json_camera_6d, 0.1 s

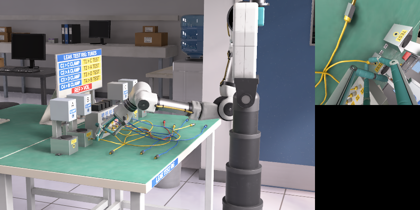R -254 149 2081, -65 69 33, -70 -71 9, 37, tips 0 53 154, 11 4 199, -10 2 199. Base. Camera 562, 0 -98 -18
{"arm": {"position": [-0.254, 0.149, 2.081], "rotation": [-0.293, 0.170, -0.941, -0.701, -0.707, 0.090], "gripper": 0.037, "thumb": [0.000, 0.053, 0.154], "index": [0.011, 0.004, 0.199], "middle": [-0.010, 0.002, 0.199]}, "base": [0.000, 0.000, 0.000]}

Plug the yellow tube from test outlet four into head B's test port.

{"arm": {"position": [-0.256, 0.149, 2.081], "rotation": [-0.292, 0.170, -0.941, -0.701, -0.707, 0.090], "gripper": 0.022, "thumb": [0.000, 0.053, 0.154], "index": [0.004, 0.002, 0.196], "middle": [-0.003, 0.001, 0.196]}, "base": [0.000, 0.000, 0.000]}
